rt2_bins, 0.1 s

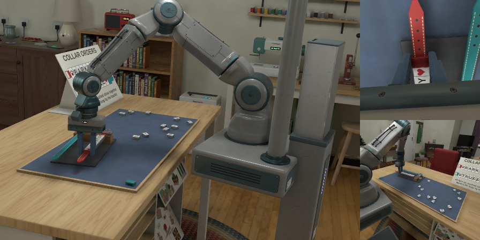R 484 314 56, 0 -1 -100, 93 36 0, 27. Camera -403 1466 601, 42 -86 -28, -89 -45 6

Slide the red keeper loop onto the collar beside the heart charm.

0 128 128 128 128 128 128 167
